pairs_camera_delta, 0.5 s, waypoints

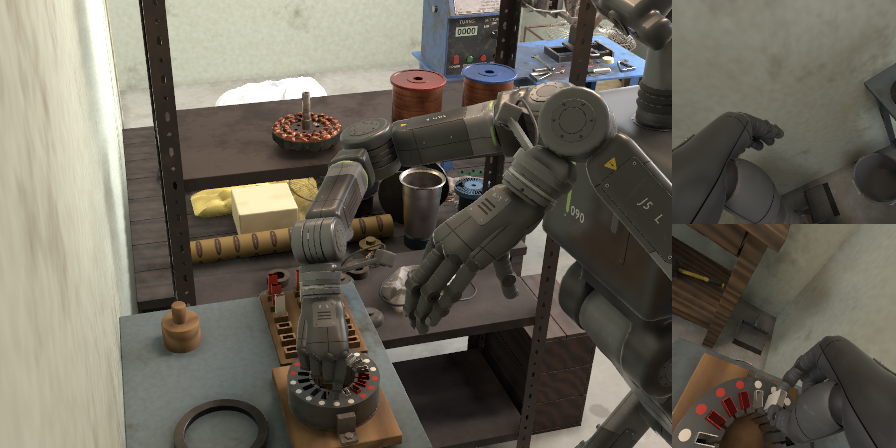R 0 245 1314, 3 86 50, 5 50 -86, 4, tips 15 34 124, 15 61 125, 7 45 63, -10 43 55, -22 42 51. L 137 82 917, 0 86 50, 94 -17 29, 96, tips 15 12 123, 21 -106 124, 4 -106 125, -13 -107 122, -28 -104 102. Camera 964, 0 -86 -50

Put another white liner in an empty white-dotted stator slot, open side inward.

R: position x=+0 y=+11 z=+6 rotation rx=-0.1 ry=+0.0 rz=+0.0 grip=+5 thumb thumb_x=+0 thumb_y=-3 thumb_z=+0 index index_x=+0 index_y=+3 index_z=+0 middle middle_x=+0 middle_y=+0 middle_z=+0 ring ring_x=+0 ring_y=+0 ring_z=+1 little little_x=+0 little_y=+0 little_z=+0 | L: position x=+0 y=+0 z=+0
